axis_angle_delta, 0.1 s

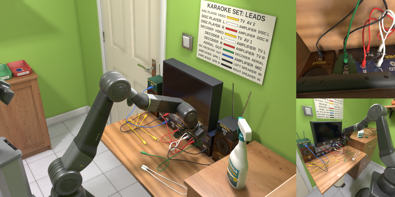R 650 -280 906, 39 -10 -92, 25 97 0, 11. Base. Camera -393 -850 1822, 66 57 -49, 65 -76 -1

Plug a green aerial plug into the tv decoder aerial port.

position: 1.4 -0.4 -0.3; rotation: -0.51 -0.80 -0.32 0.4; gripper: 0.0
base: 0.0 0.0 0.0
